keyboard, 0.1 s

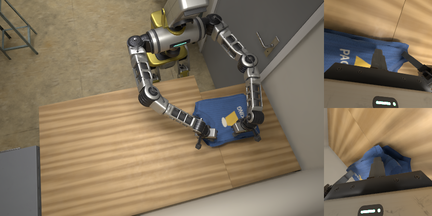R 318 1162 281, 53 84 -11, -82 55 16, 0. L 439 1123 301, -14 98 -13, -96 -17 -23, 0. Base. Camera 1223, 2 93 38, 100 -3 0

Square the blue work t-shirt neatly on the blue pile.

-
